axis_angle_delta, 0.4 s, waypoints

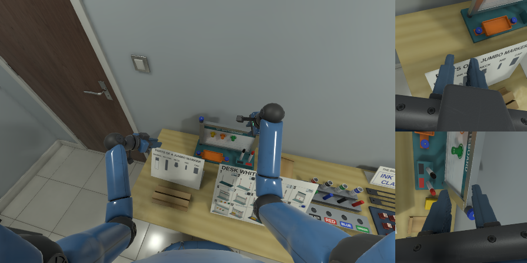R 613 -253 332, 41 4 -91, 91 7 42, 33. L 587 203 257, 46 -54 -70, -70 -71 9, 22. Base. Head 0 52. Camera 106 0 957, 62 0 -78, 0 -100 0

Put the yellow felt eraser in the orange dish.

right position: 0.0 0.0 0.0
left position: 0.0 0.0 0.0; gripper: 2.2
base: 0.4 -3.3 11.2
head: 0.1 0.1
